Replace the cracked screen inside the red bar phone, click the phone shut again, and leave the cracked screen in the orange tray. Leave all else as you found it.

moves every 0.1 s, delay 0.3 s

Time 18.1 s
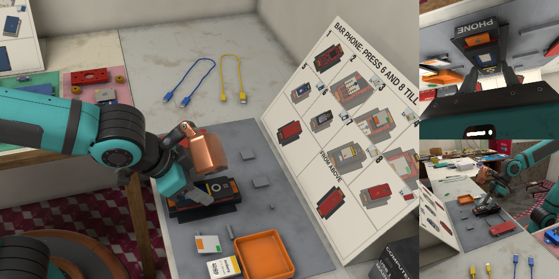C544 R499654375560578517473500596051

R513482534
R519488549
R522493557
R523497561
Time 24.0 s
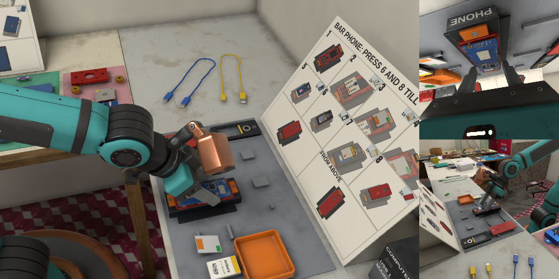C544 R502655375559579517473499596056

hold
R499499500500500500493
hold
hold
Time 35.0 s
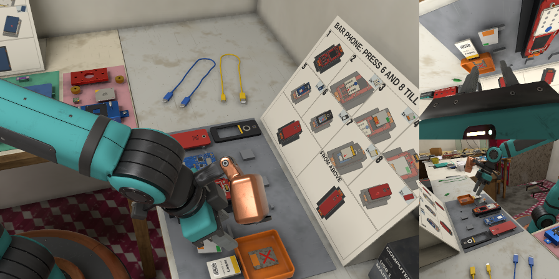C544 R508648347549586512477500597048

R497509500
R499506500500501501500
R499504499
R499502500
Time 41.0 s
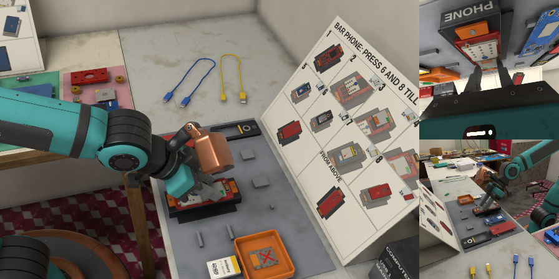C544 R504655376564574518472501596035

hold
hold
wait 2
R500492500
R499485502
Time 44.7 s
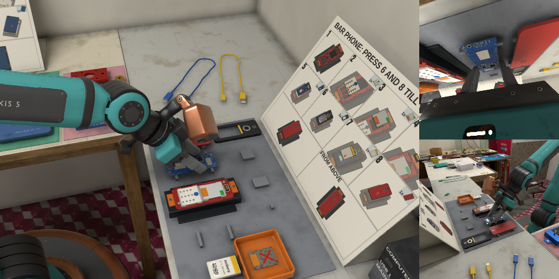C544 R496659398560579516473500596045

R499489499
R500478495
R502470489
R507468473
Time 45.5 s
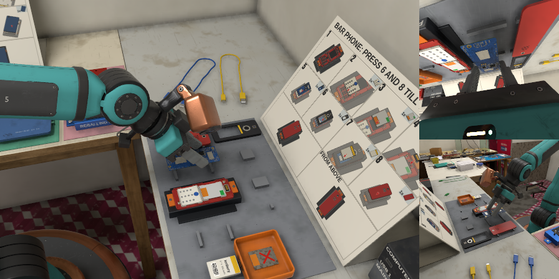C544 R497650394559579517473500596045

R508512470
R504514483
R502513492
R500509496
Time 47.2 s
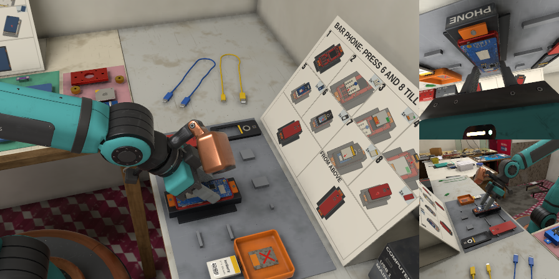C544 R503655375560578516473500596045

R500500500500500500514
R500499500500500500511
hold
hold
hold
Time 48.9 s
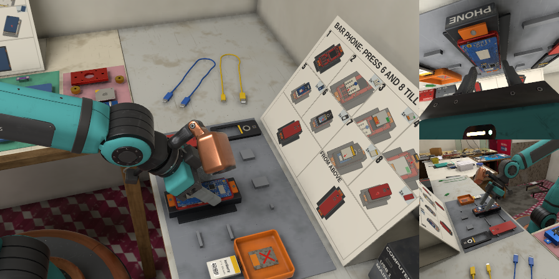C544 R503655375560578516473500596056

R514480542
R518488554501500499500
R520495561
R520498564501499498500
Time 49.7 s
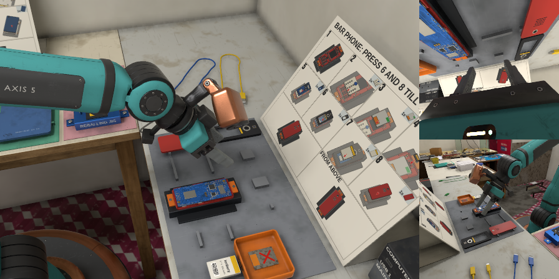C544 R510646397561578516474500597064

R513514545
R509518531
R505518516501500499500
R502516507
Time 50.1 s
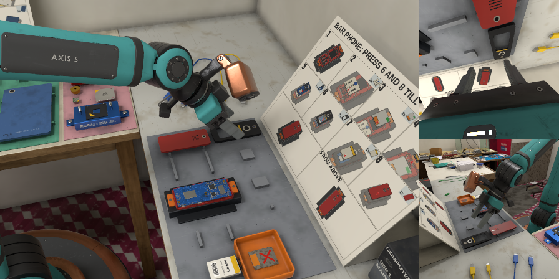C544 R516648418561577517473500596064

R500512503
R499509501
hold
R499502499
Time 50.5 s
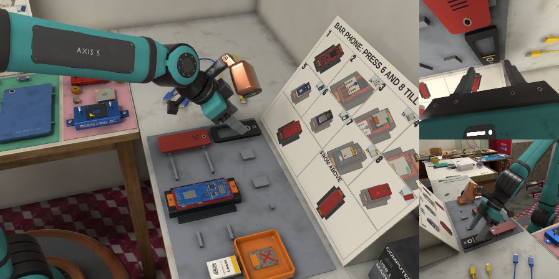C544 R519653426562577517473500596064

hold
hold
hold
R499503500
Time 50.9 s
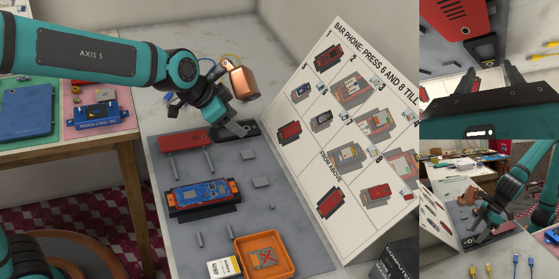C544 R519656426562577518473500596064

R499506500
R499508500
R499507500
R499505500
R500504500
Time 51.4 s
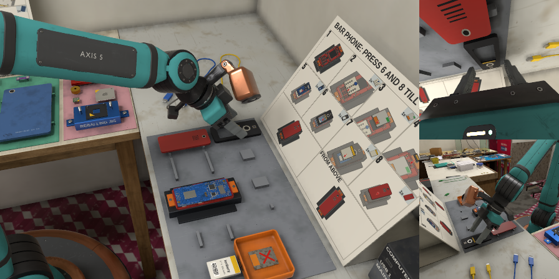C544 R519657426562577518473500596064

hold
R500500499
R499499499
hold
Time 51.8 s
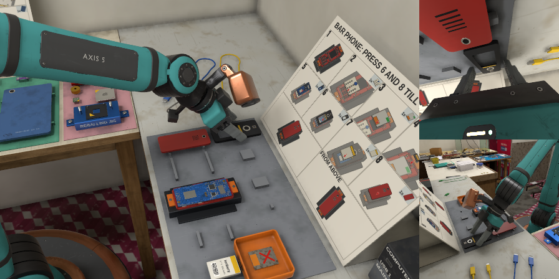C544 R518660426562577518473500596064

hold
hold
R499499500500500500460
R499499500500500500460
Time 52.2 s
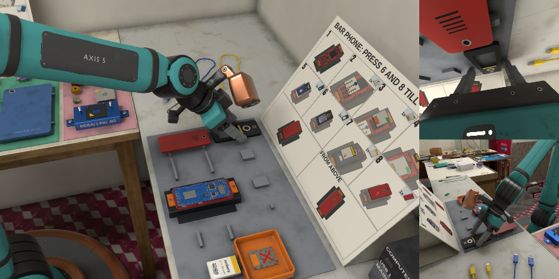C544 R519660426562577518473500596064

R499499500500500500460
R500499499500500500490
R500498499500500500490
R500498499500500500490
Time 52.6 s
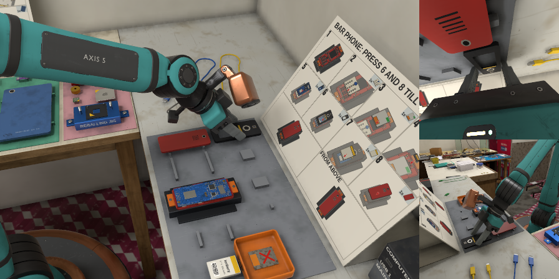C544 R518660426562577518473500596051

hold
R499499500
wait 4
R499495499
R499489499
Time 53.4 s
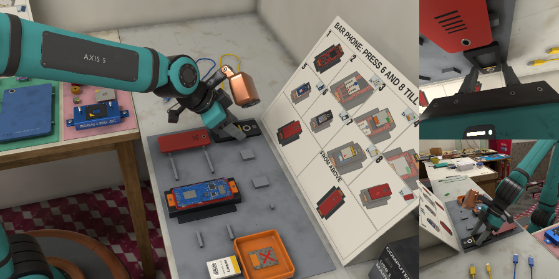C544 R519660426562577518473500596051

R499478497
R497469493
R491465479
R485469463
R480478448
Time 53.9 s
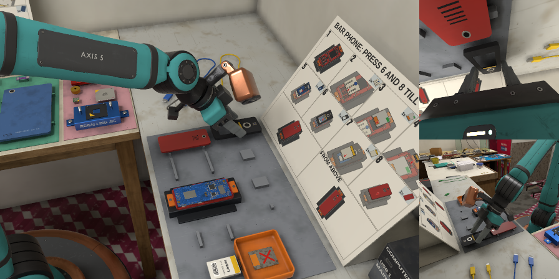C544 R519656426562577518473500596051

R477488440
R476496438
R475499437
R475500437
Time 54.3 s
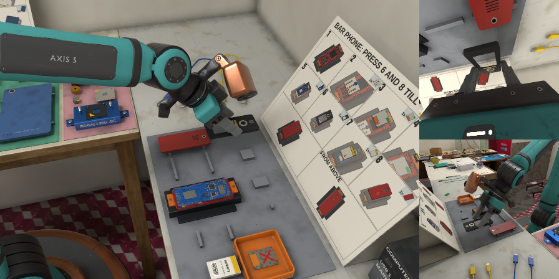C544 R514647414562577518473499596051

R475500437
R478501442
R480504449
R485507461
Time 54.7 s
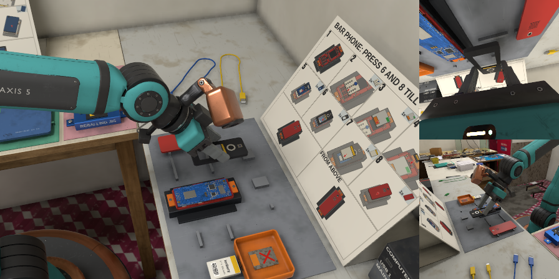C544 R506646393562576518473499596051

R489511472
R494512484
R497512491
R499509496
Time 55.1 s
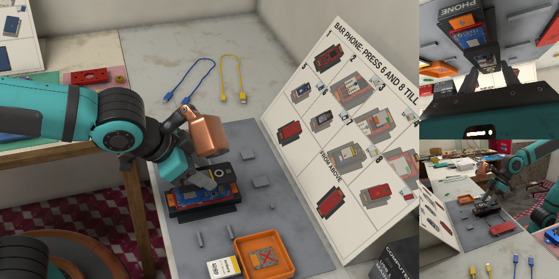C544 R500648378562576518473499596051

R500506499
hold
hold
hold
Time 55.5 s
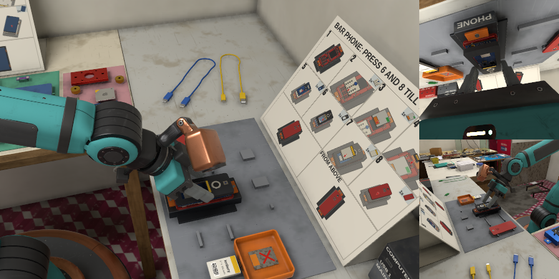C544 R499652375562577518473500596051

hold
R499501499
R499503499500500499500
R499505499
R500506499
R500505500
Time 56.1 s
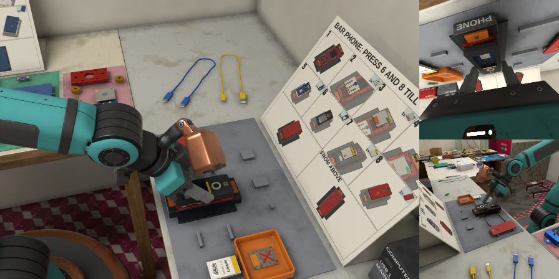C544 R499652375562577518473500596051

R500505500
hold
hold
R500504499500500501500
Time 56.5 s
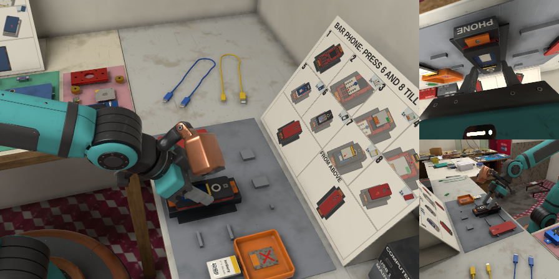C544 R499654375563576518473500596051

hold
hold
hold
R500503500500500501514
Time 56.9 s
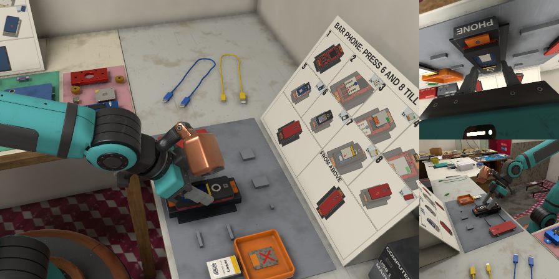C544 R499654375563576518473500596051

R500501500500500501511
hold
R499497499
R499498499
hold
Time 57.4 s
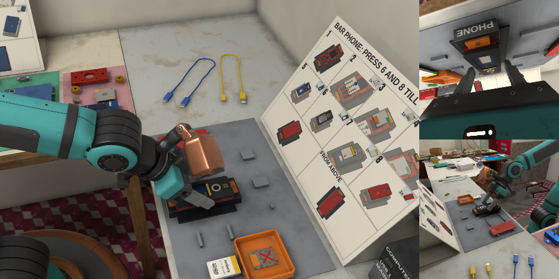C544 R499655375563576518473499596062

hold
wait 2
R500494500
R500488498
R502480488
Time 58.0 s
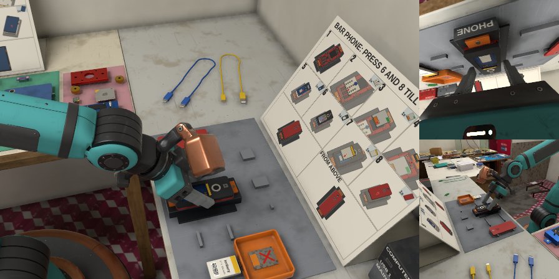C544 R499654375562576518473499596062

R505477475500500500484
R509481459500500501500
R512488447
R514495440499500501500
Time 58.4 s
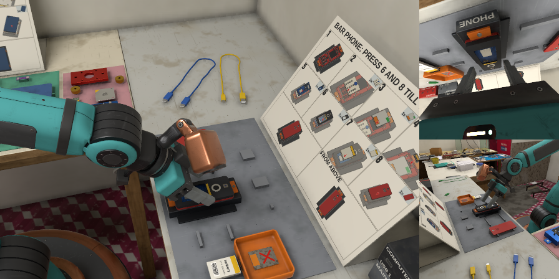C544 R500650373562576518473499596061

R515499437499500501500
R514502439
R513506444
R510509455
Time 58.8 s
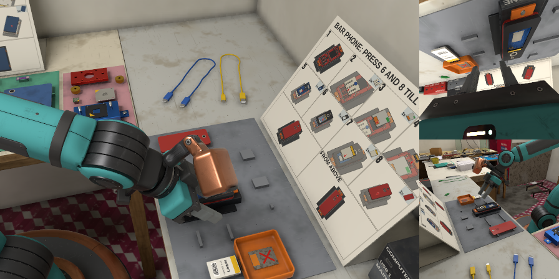C544 R504646356561577518472499596046

R507513467
R504514480499500501500
R502514489
R501511496
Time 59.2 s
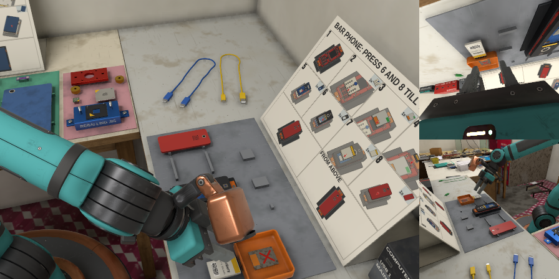C544 R508648339561577518472499596046

R500508498
R499504499
hold
hold
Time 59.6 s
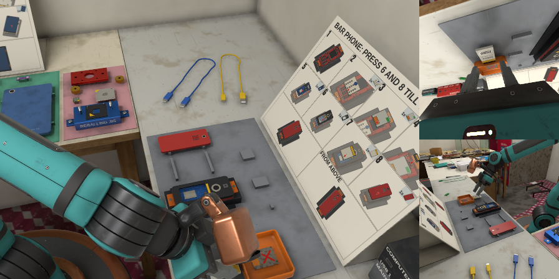C544 R509653336560578518472499596046

hold
R499503500
R499507500500501500500
R499509500
R499507500
R499505500
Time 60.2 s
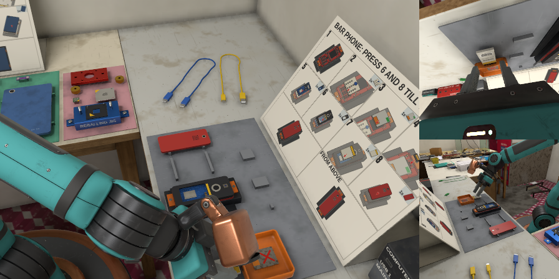C544 R509654335560578518472500596046

R499503500
hold
hold
hold
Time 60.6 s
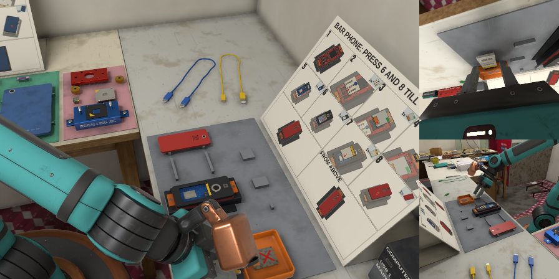C544 R509657336560578517473500596046

R499499500500500500481
hold
hold
hold
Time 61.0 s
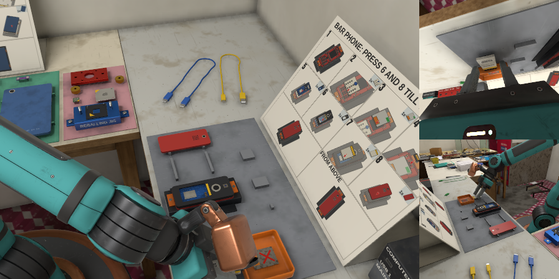C544 R509657336560578517473500596046

hold
R500499499500500500492
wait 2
R499495500
R498489501
R497478506
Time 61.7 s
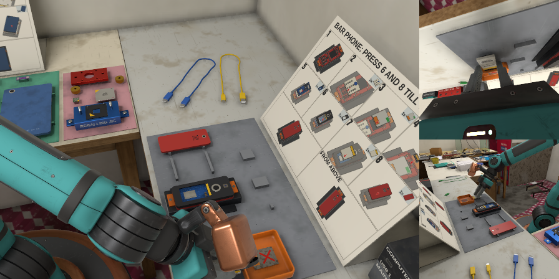C544 R509657336560578517473500596032

R494470513
R488471530
R482478546
R478487558
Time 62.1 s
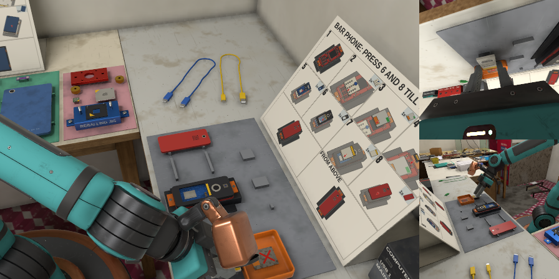C544 R509655336560578517473500596032

R477493562
R477498561501499499500
R479500557
R482503546
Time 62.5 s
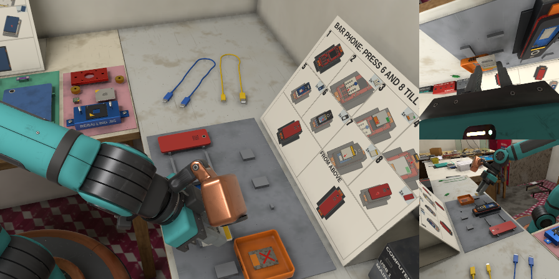C544 R504647349560578516474500596032

R487505535
R491508522
R495510513
R498509506
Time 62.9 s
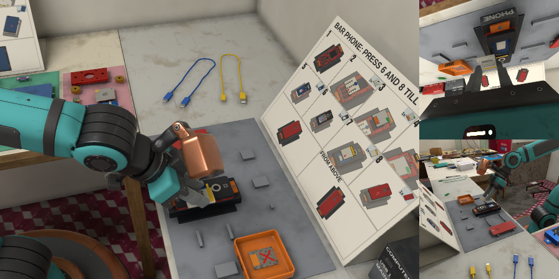C544 R497647367561578516473501596032

R499507502
hold
hold
hold
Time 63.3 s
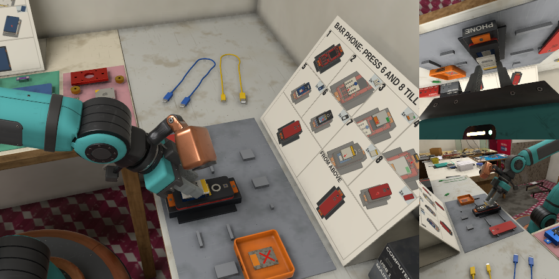C544 R495650373561578517473500596032

R500500499
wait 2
R500501500
R500502500
R500503500
R500503499
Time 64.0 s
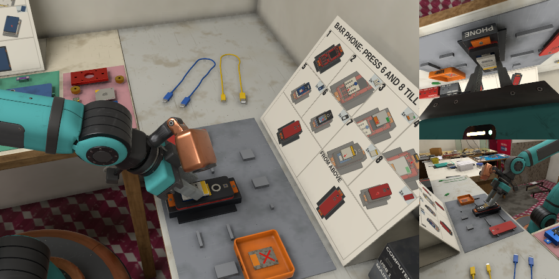C544 R495651373561578517473500596032

R499503499
R499503499
hold
hold
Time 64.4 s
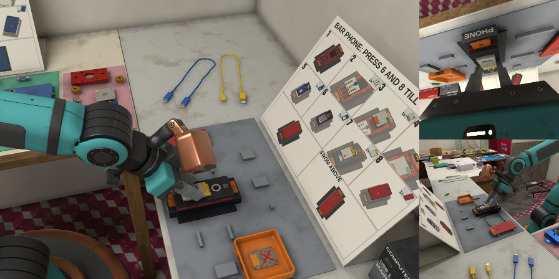C544 R495652373561578517473500596032

hold
R500500500500500501515
R500499500500500501509
hold
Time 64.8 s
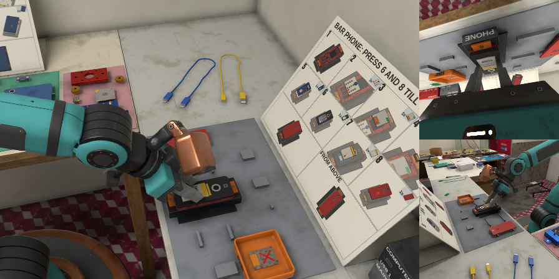C544 R495653373561578517473500596032

hold
hold
hold
R500493500
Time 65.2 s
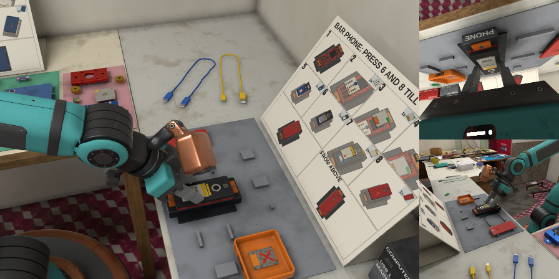C544 R495653373560578517473500596041

R500488502
R498483514
R495483529500500500522
R492487544
R491491553
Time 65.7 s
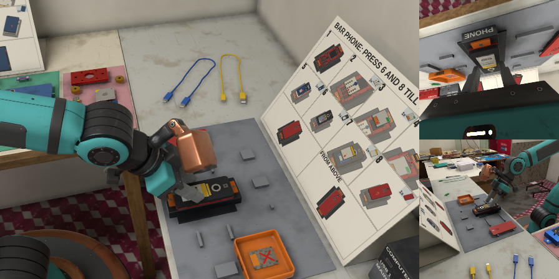C544 R495651374560578517473500596041

R490496558500500500500
R490499561
R490501562
R491504560
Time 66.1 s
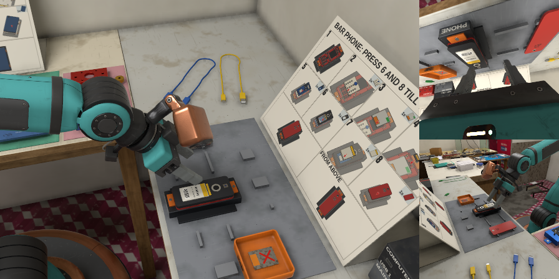C544 R493647385560578517473500596063

R492508551
R493513539
R495516524
R497516513
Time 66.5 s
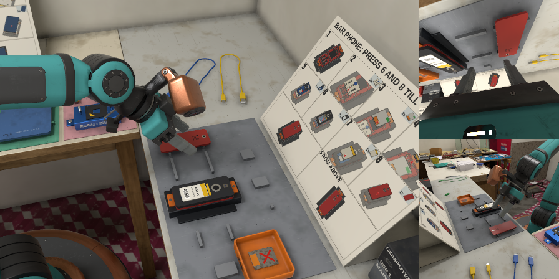C544 R490647405561578516474501596063

R498513505
R499509502
R499505501
hold
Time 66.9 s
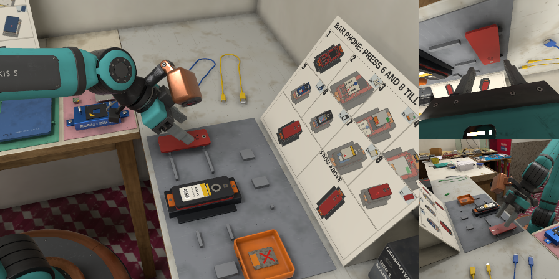C544 R488651415560578516473501596063

hold
hold
R499503499
R499507499
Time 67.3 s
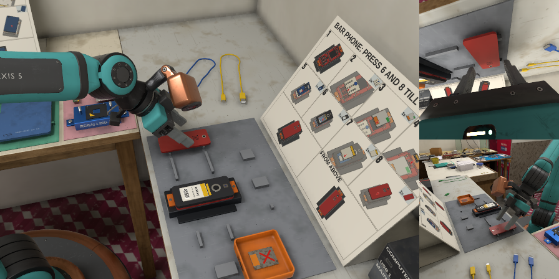C544 R488654416560578517473500596063

R499509499
R499508500
R499506500
R499504500
hold
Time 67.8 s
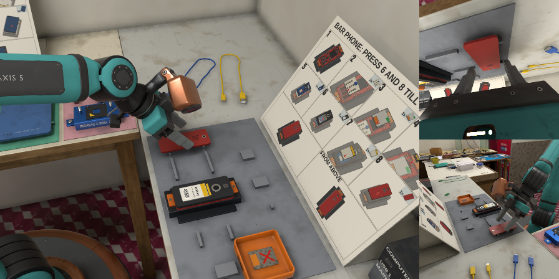C544 R488656416560578517473500596063

hold
hold
R500499499500499500460
R500499499500500500460
